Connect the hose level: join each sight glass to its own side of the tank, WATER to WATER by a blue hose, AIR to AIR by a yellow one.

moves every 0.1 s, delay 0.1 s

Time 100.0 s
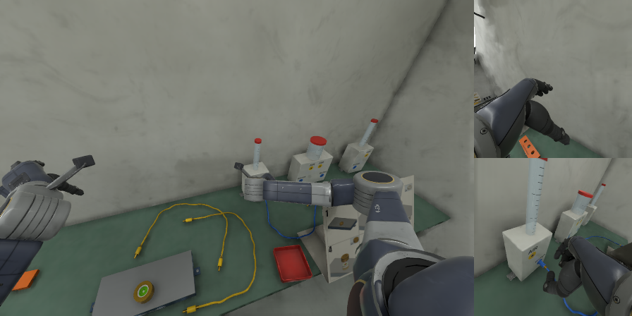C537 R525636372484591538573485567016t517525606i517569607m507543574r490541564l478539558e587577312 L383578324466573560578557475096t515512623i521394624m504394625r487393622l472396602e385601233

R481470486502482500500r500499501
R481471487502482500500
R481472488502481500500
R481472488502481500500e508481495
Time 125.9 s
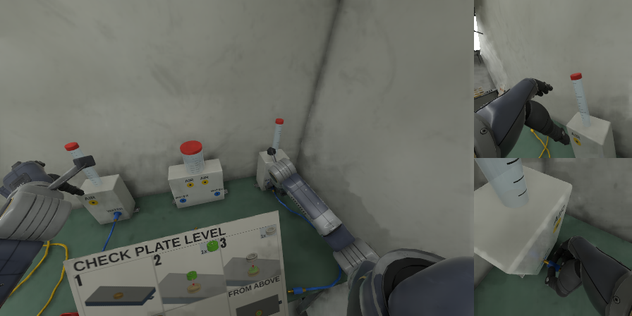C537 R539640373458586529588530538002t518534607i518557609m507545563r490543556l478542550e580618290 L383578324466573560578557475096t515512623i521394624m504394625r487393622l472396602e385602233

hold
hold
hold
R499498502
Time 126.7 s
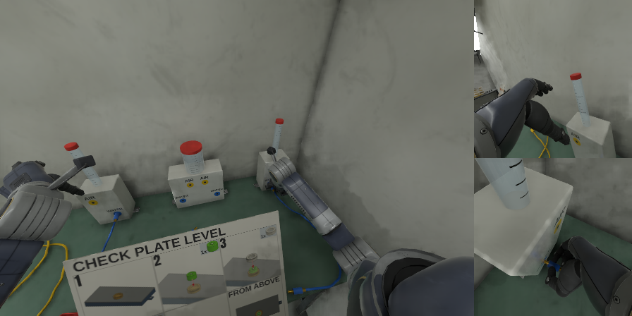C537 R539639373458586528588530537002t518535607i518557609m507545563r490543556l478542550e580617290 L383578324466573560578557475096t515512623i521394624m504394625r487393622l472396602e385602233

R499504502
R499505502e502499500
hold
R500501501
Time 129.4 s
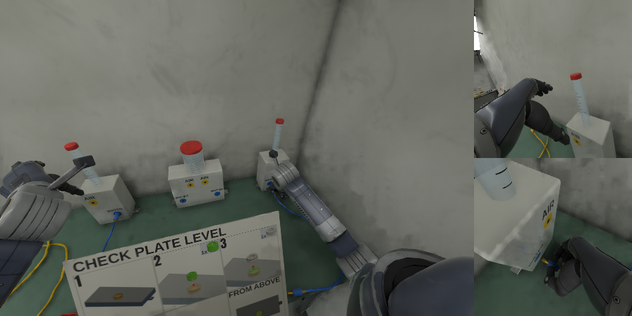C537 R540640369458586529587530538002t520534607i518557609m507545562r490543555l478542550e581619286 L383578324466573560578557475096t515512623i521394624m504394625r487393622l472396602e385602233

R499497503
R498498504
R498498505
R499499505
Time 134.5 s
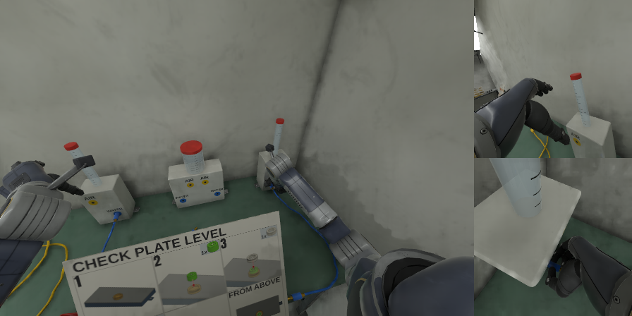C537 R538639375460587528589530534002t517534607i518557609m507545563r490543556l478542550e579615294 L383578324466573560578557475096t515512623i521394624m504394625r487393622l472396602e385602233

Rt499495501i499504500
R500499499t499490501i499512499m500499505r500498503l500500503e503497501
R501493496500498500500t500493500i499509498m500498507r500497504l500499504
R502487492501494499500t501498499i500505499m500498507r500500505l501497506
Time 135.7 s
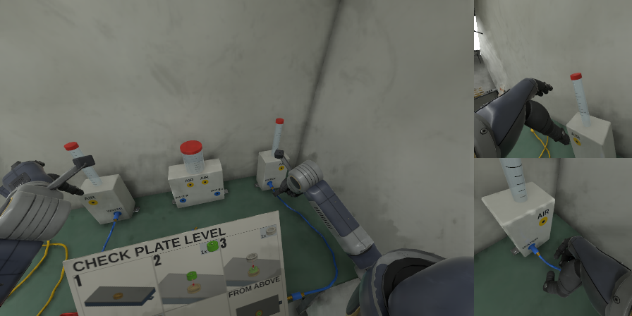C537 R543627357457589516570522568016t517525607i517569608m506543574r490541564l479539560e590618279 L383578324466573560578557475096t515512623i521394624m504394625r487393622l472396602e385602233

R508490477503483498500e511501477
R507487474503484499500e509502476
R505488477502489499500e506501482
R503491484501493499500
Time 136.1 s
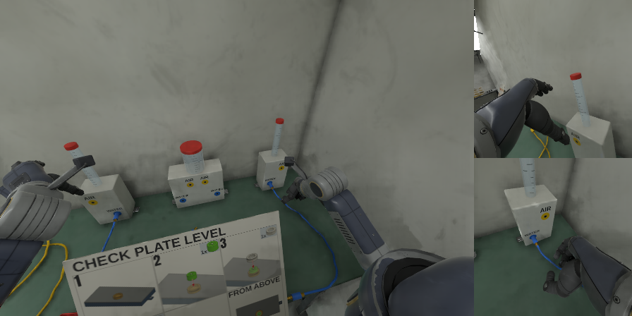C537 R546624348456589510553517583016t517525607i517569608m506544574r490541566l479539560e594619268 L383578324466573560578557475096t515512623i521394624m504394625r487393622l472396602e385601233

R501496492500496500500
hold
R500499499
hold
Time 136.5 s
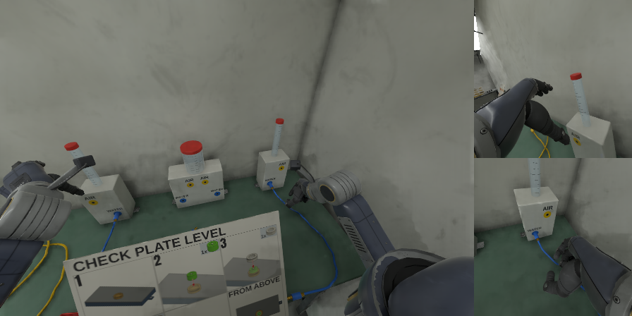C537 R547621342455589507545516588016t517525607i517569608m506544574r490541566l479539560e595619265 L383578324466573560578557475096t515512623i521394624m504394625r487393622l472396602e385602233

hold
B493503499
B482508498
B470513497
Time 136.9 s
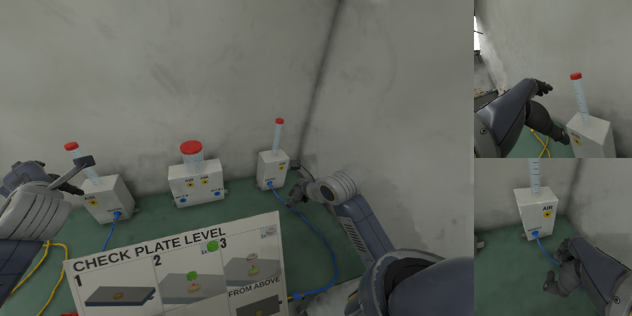C537 R547621342455589506545516588016t517525607i517569608m506544574r490541566l479539560e595619264 L383578324466573560578557475096t515512623i521394624m504394625r487393622l472396602e385602232

B460517496
B452521494
B448524494
B446524494
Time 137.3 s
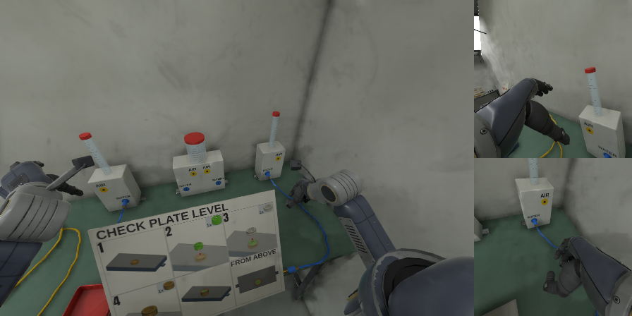C537 R547621342455589507545516588016t517525607i517569608m506544574r490541566l479539560e595619264 L383578323466573560578557475096t515512623i521394624m504394625r487393622l472396602e385602232

B446523494
B450522494
B457519495
B466515496
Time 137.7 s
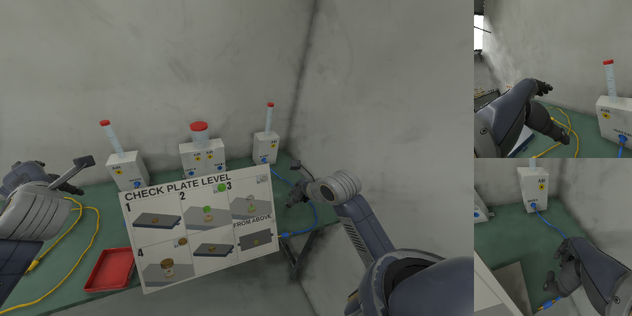C537 R547621342455589507545516588016t517525607i517569608m506544574r490541566l479539560e595619263 L383578324466573560578557475096t515512623i521394624m504394625r487393622l472396602e385602231

R500502502500500500500 B477510497
R501502502 B489505499
hold
hold
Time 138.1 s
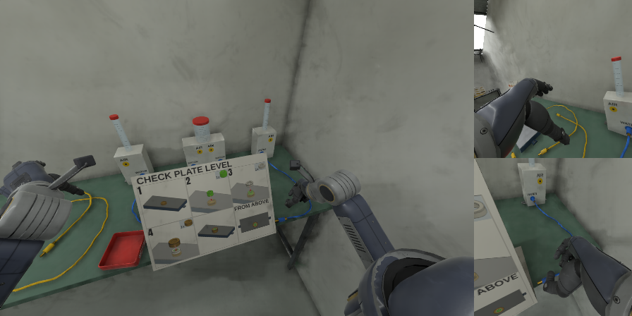C537 R547621343455589507545515588016t517525607i517569608m506544574r490541566l479539560e595620267 L383578325466572560578557475096t515512623i521394624m504394625r487393622l472396602e385602235

hold
hold
hold
hold
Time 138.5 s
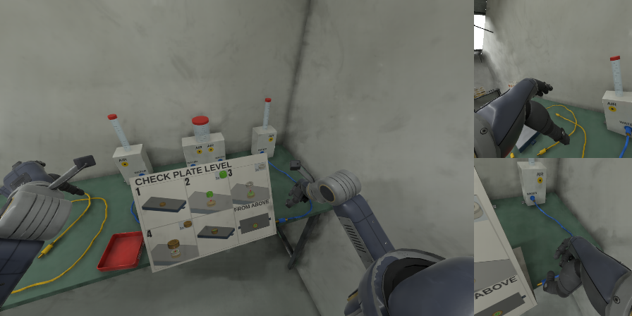C537 R547621342455589507545516588016t517525607i517569608m506544574r490541566l479539560e595619265 L383578324466573560578557475096t515512623i521394624m504394625r487393622l472396602e385602233

hold
hold
hold
R500499498501497500500
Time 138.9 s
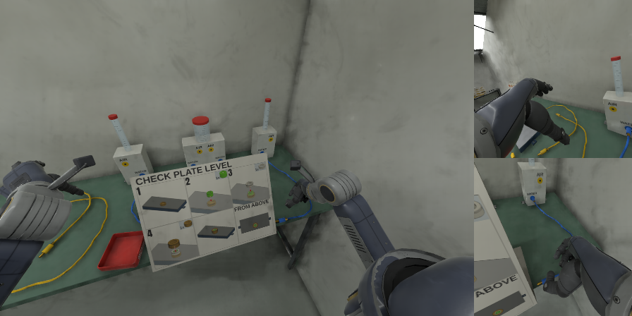C537 R547621342455589507545516588016t517525607i517569608m506544574r490541566l479539560e595620265 L383578324466573560578557475096t515512623i521394624m504394625r487393622l472396602e385602233

R501498497502494500500
R501499496502490500500
R501500495503485499500
R501502495504483499500
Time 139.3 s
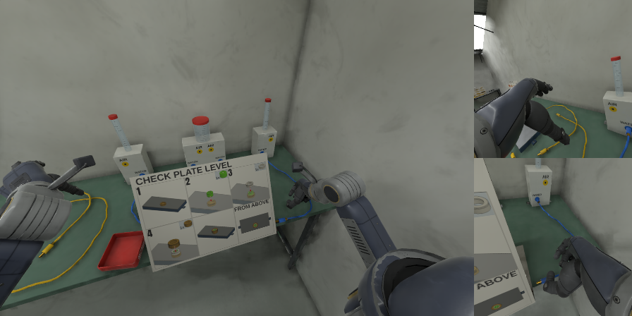C537 R547621342455589506539514591016t517525607i517569608m506544574r490541566l479539560e595620263 L383578324466573560578557475096t515512623i521394624m504394625r487393622l472396602e385602233

R501504495504483500500
R501505495504483501500e501501487
R501506495504483501500
R501508495504484500500
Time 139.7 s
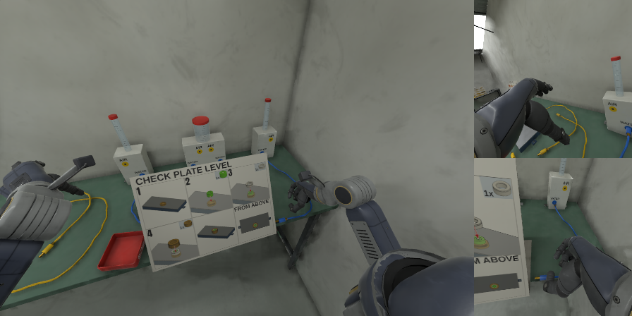C537 R547622339455589498511508599016t517525607i517569608m506544574r490541566l479539560e595621257 L383578324466573560578557475096t515512623i521394624m504394625r487393622l472396602e385602233

R501512496504484501500
R501520496503483501500
R501525496503484501500e480514492
R501524497502489501500e472519495
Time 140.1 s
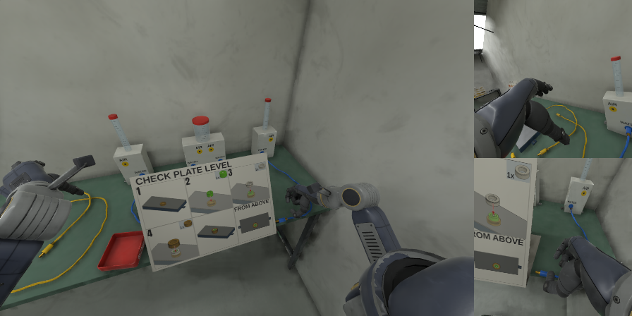C537 R548628338455589491485502599016t517525607i517569608m506544574r490541566l479539560e593623252 L383578324466573560578557475096t515512623i521394624m504394625r487393622l472396602e385602233

R499520498501494500500e475515497
R499511499e487508499
hold
R501499499
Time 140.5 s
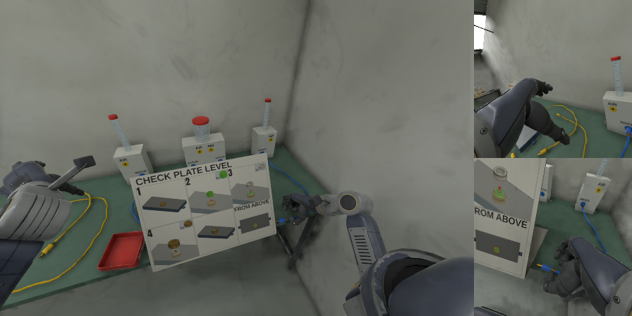C537 R548637337456589488474500597016t517525607i517569608m506544574r490541566l479539560e583629250 L383578324466573560578557475096t515512623i521394624m504394625r487393622l472396602e385602233

hold
R500500499
R498505500
R496511501500500501500e486507499
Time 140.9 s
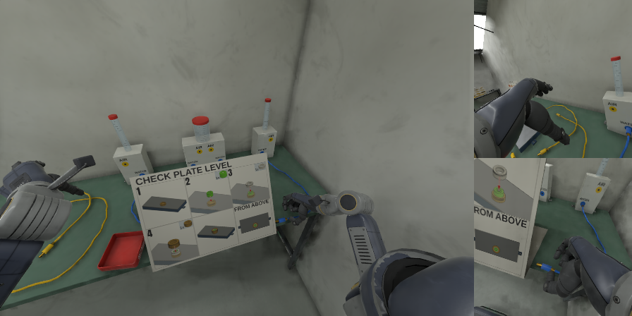C537 R548637337456589488475500597016t517525607i517569608m506544574r490541566l479539560e583629250 L383578324466573560578557475096t515512623i521394624m504394625r487393622l472396602e385602233

R494516501500499502500e477511499
R494519501500499502500e474511499
R496518500e476509499
R498514499t500504500i500496500e480507500
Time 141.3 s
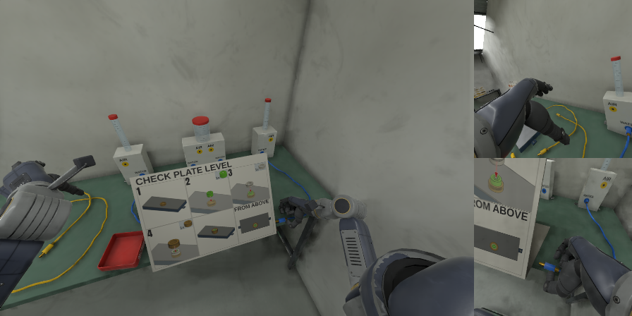C537 R545644338454588488474500596016t517525607i517569608m506544574r490541566l479539560e575633250 L383578324466573560578557475096t515512623i521394624m504394625r487393622l472396602e385602233

R500510499t500505500i500495500e485505501
R500506499i500495500e491503501
R500503499i500495500e496501501
Rt500501500i500495500e499500501
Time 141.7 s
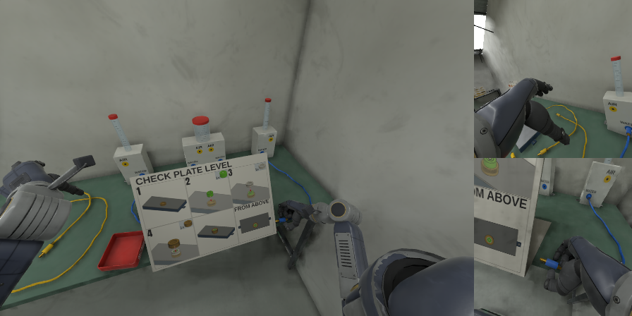C537 R545649338454588488474500597010t517529607i517565608m506543573r490541566l479539560e568635250 L383578324466573560578557475096t515512623i521394624m504394625r487393622l472396602e385602233

Rt500502500i500495500
Rt500503500i500495500
Rt500504500i500495500
Rt500500499i500499500
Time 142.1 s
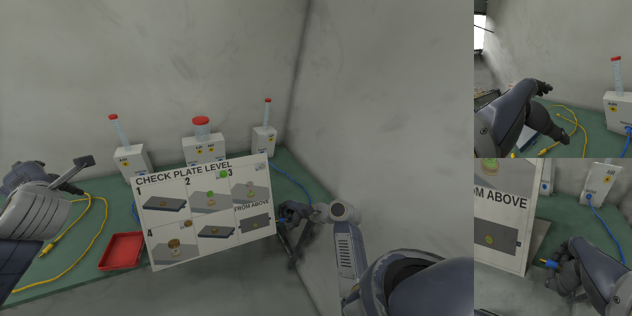C537 R545649338454588488474499596005t517532607i518559608m507543573r490541566l479539560e568636250 L383578324466573560578557475096t515512623i521394624m504394625r487393622l472396602e385602233

Rt501507496i501493496m500500499r500500499l500500498
Rt502516491i503485491m500500497r500500497l501500497
Rt503521488i504481487m500500497
Rm500500497r500500497l501501497
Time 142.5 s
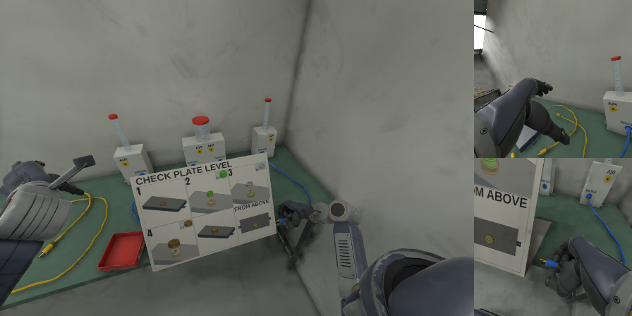C537 R545649338454588488474500596002t517534606i519558607m507544572r490541564l479539558e567636250 L383578324466573560578557475096t515512623i521394624m504394625r487393622l472396602e385602233

R500500499t503521488i504480488m500500497r500500497
Rm500500497l500500498
Ri504480487m500500497r500500497l500500498
hold
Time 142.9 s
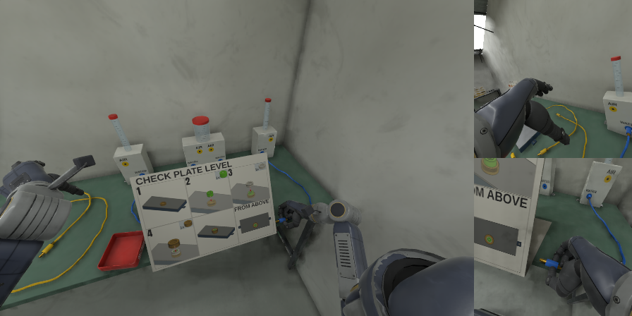C537 R545649338454588488474500596001t518535606i519557607m507544568r491541561l479540555e567636250 L383578324466573560578557475096t515512623i521394624m504394625r487393622l472396602e385602233

Rt503521487m500500497r499501497l500501498
hold
hold
R500500500498501500500m500501498r500501498l500501499
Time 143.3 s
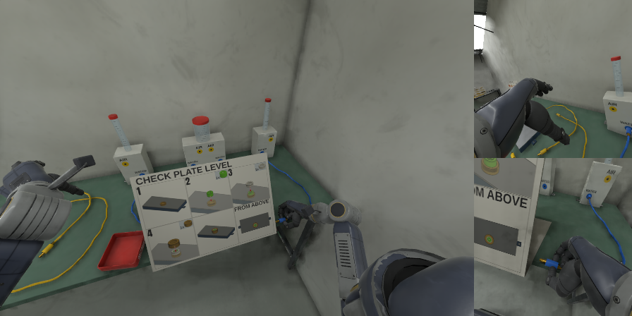C537 R545649338454588488474500596001t517535606i519557607m507544564r490541557l478540552e567636250 L383578324466573560578557475096t515512623i521394624m504394625r487393622l472396602e385602233

R500499502496504500500e500499504
R499497504494508500500
R498494507491511499500t503518489i504482488r500501499l500501499e508498512
R497491510489513499500t502514492i503485491m500501499
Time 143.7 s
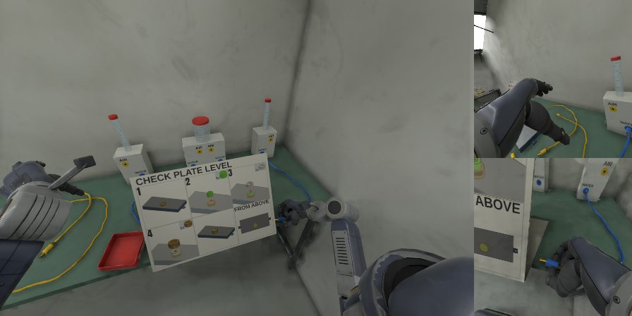C537 R544649339453587486480505598001t517535606i519558607m507545562r490542556l478541552e568635251 L383578324466573560578557475096t515512623i521394624m504394625r487393622l472396602e385602233

R495490511488514500500t501510495i502489495r500501499l500501498
R494489512488515500500t501509495i502490495l500500499
R493488514489515500500
R491487515489514501500m500500501l501500501
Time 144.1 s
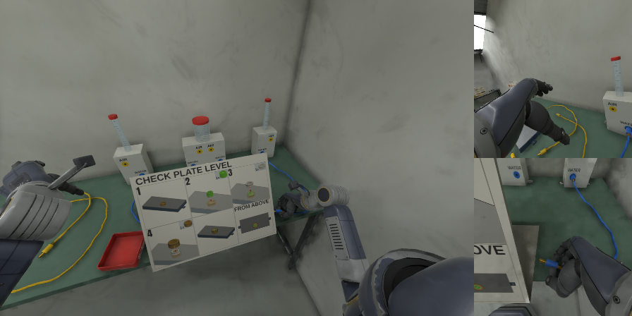C537 R542644344450584480504526597002t517534606i519558608m507546562r490543555l478542550e575632260 L383578324466573560578557475096t515512623i521394624m504394625r487393622l472396602e385602233

R490486517489514502500e517483532
R490486518489515503500t501510495i502488493r500500501e516481533
R490486518489515503500t502513494i503486492
R488486518489514503500t502515492i503485490
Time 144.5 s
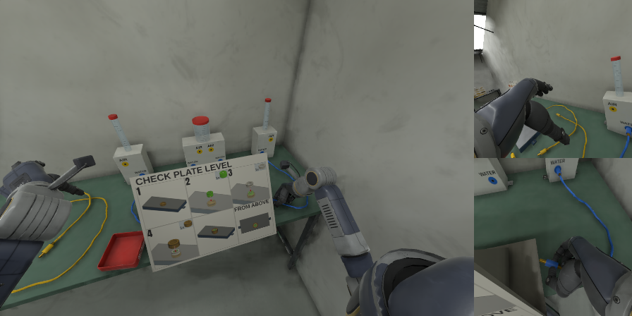C537 R537638352443579477523542588002t517534606i518558608m507546562r490543556l478542551e582625274 L383578324466573560578557475096t515512623i521394624m504394625r487393622l472396602e385602233

R488487518489514504500t502514493i503486491
R488488518490515505500t502511494i503488492r499500499
R488488518490515505500t502512494i502487492
R489489517490515505500t502510495i502489493
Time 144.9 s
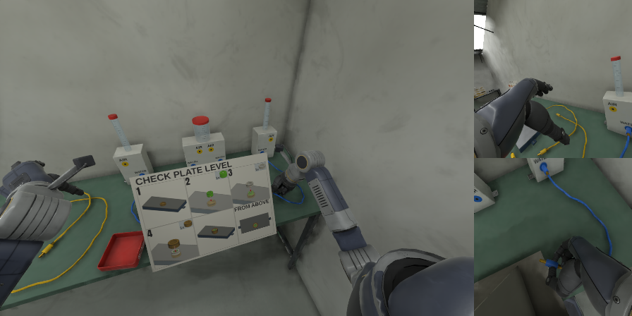C537 R531632361433571478538558572002t517534606i518558608m507546562r490543556l478542551e582619287 L383578324466573560578557475096t515512623i521394624m504394625r487393622l472396602e385602233

R490490515491515506500
R491491514491515507500t502513494i503487492
R491492512491514507500t501509496i502490494
R492492510492514507500e495492511
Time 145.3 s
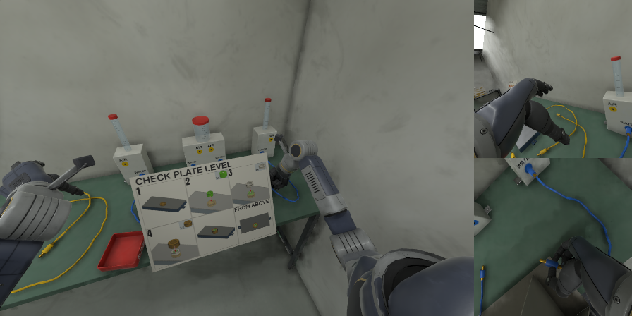C537 R526627368422561485546572552002t517534606i518558608m507546562r489543555l478542551e578614296 L383578324466573560578557475096t515512623i521394624m504394625r487393622l472396602e385602233

R494493508492515507500
R495494506492515508500
R495495504492514509500
R495494505493514509500
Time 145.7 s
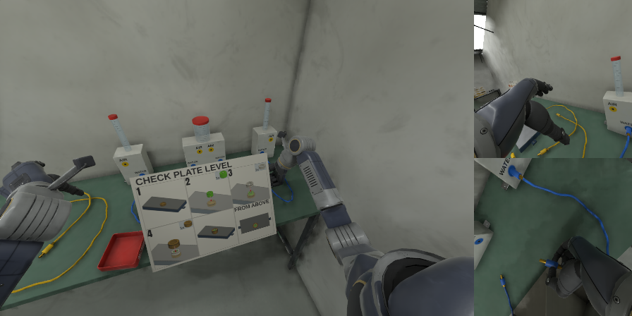C537 R523624372414550496547583531002t517534606i518558608m507546562r489543555l478542551e576612299 L383578324466573560578557475096t515512623i521394624m504394625r487393622l472396602e385602233

R493494506493514509500
R493494507494511508500
R494494507496508506500
R496496505498504503500
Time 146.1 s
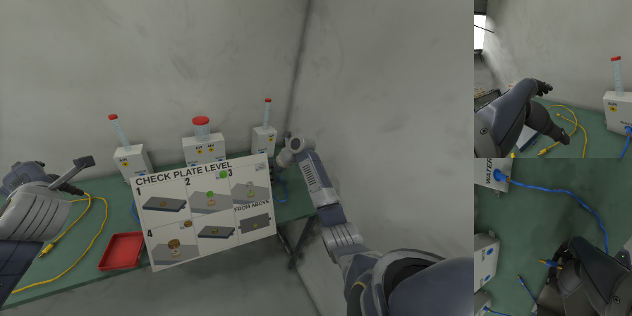C537 R520622376408539508540590515002t517534606i518558608m507546562r489543555l478542551e573613300 L383578324466573560578557475096t515512623i521394624m504394625r487393622l472396602e385602233

R498498502
hold
R500499499500501500500
hold
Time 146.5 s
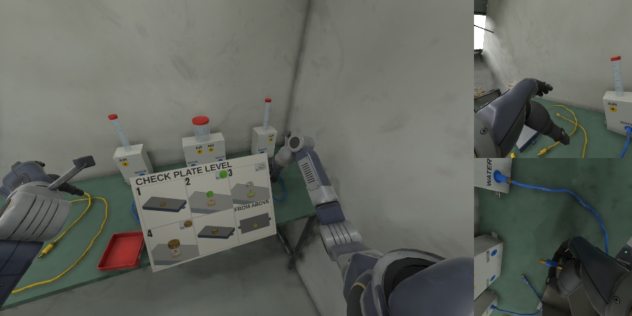C537 R519621377408538510539591512002t517534606i518558608m507546562r489543555l478542551e572612301 L383578324466573560578557475096t515512623i521394624m504394625r487393622l472396602e385602233

hold
B504497500
B514491500
B526483501
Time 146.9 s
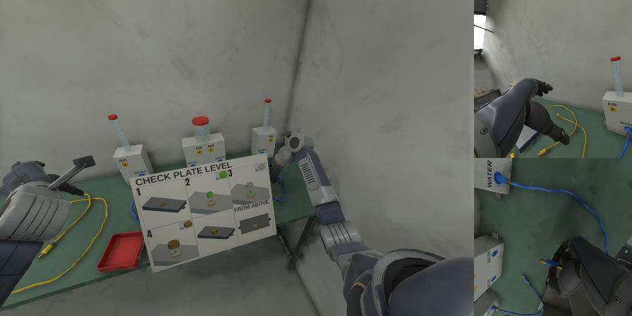C537 R519620378408538511539591512002t517534606i518558608m507546562r489543555l478542551e572613301 L383578324466572560578557475096t515512623i521394624m504394625r487393622l472396602e385602233

B536476501
B543472501
B546470501
R501499498 B543472501
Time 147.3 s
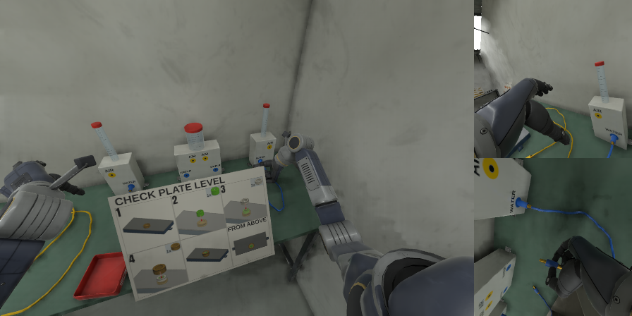C537 R519621378408538511539591512002t517534606i518558608m507546562r489543555l478542551e571612298 L383578324466573560578557475096t515512623i521394624m504394625r487393622l472396602e384602230

B536476501
B526482501
B514490500
hold
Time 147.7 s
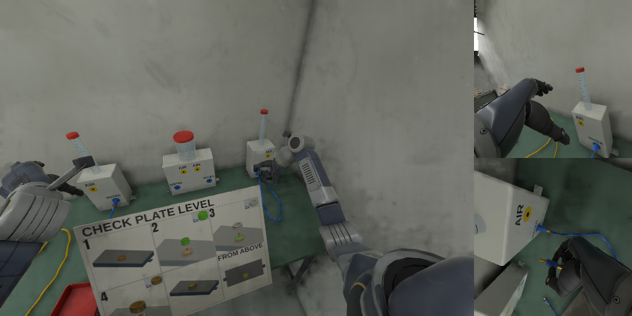C538 R519621376408538511539591512002t517534606i518558608m507546562r489543555l478542551e572613299 L383578323466573560578557475096t515512623i521394624m504394625r487393622l472396602e385601231

hold
hold
hold
hold
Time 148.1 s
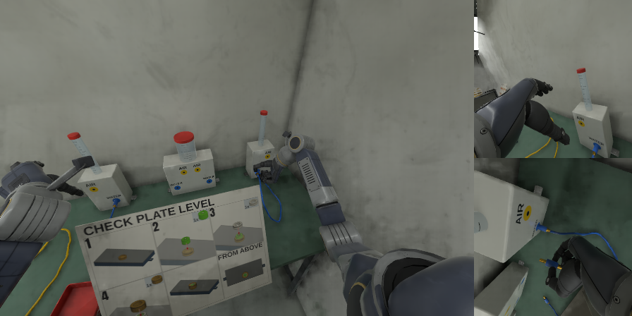C537 R519620377408538511539591512002t517534606i518558608m507546562r489543555l478542551e572613301 L383578324466572560578557475096t515512623i521394624m504394625r487393622l472396602e385602233

hold
hold
hold
hold
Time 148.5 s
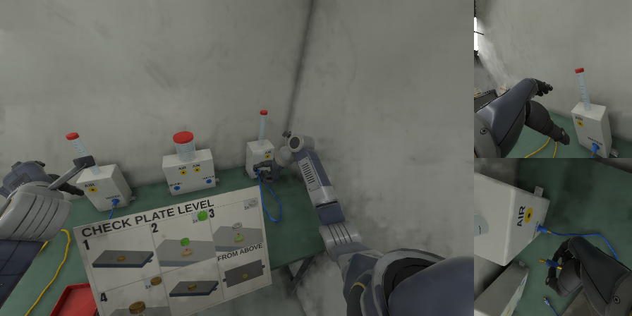C537 R519621377408538511539591512002t517534606i518558608m507546562r489543555l478542551e572613301 L383578324466573560578557475096t515512623i521394624m504394625r487393622l472396602e385602233

hold
hold
R492502497
R482505493
R470509487
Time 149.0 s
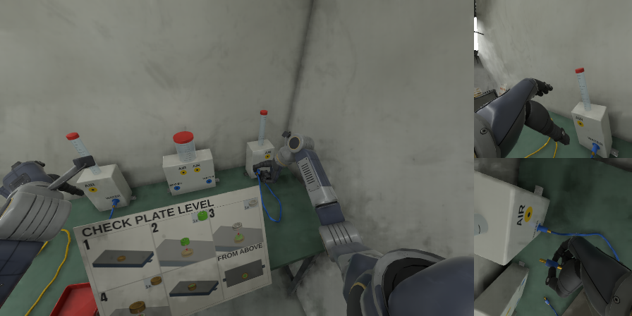C537 R518621377408538511539591512002t517534606i518558608m507546562r489543555l478542551e571613300 L383578324466573560578557475096t515512623i521394624m504394625r487393622l472396602e385602233

R460511482
R455511480
R455511479e485510494
R455513478e486508495
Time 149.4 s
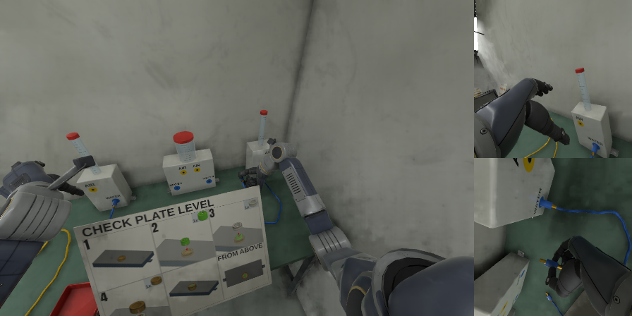C537 R501626370408538511539591512002t517534606i518558608m507546562r489543555l478542551e565618298 L383578324466573560578557475096t515512623i521394624m504394625r487393622l472396602e385602233

R455514479e484507495
R456517483e483506497
R459519488
R472516496
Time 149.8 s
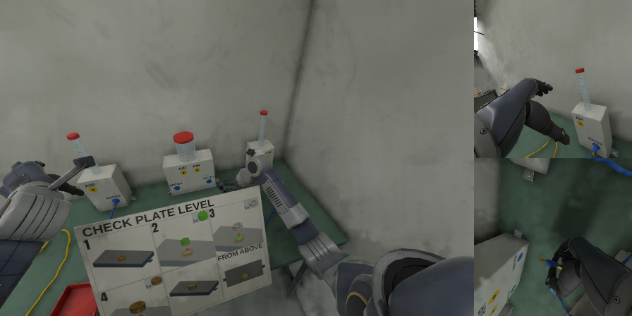C537 R480633362408538511539591512002t517534606i518558608m507546562r489543555l478542551e558622295 L383578324466573560578557475096t515512623i521394624m504394625r487393622l472396602e385602233

R486510503t502511495i503487492
R496504503t502514493i503485490
Rt502509496i503489494
Ri502490494
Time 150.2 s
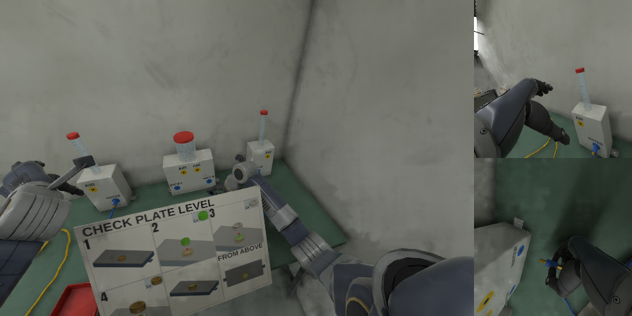C537 R472638361408538511539591512002t517534606i518558607m507546562r489543555l478542551e554622296 L383578324466573560578557475096t515512623i521394624m504394625r487393622l472396602e385602233

hold
Ri499489494
hold
hold
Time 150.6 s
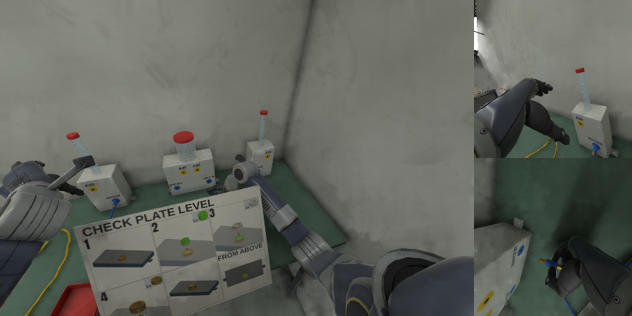C537 R472638361408538511539591512003t518534606i519558607m507546562r489543555l478542551e554622296 L383578324466573560578557475096t515512623i521394624m504394625r487393622l472396602e385602233

R500500503500501500500
R498500507499503500500
R496500513499505500500
R495500517498506500500
